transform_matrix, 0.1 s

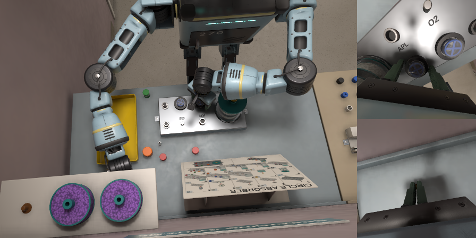R 685 -413 33, 42 1 -91, 1 -100 0, 5. L 320 -106 62, 0 0 -100, -74 -67 0, 65. Base. Camera 736 -205 1133, -31 0 -95, 7 100 -2
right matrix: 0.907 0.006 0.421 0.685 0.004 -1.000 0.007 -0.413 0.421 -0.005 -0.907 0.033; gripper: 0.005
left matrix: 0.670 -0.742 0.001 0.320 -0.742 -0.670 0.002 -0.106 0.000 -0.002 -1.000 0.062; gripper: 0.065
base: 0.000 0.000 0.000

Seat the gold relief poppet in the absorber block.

right matrix: 0.907 0.006 0.421 0.683 0.004 -1.000 0.007 -0.411 0.421 -0.005 -0.907 0.036; gripper: 0.000
left matrix: 0.673 -0.740 0.001 0.320 -0.740 -0.673 0.002 -0.106 0.000 -0.002 -1.000 0.066
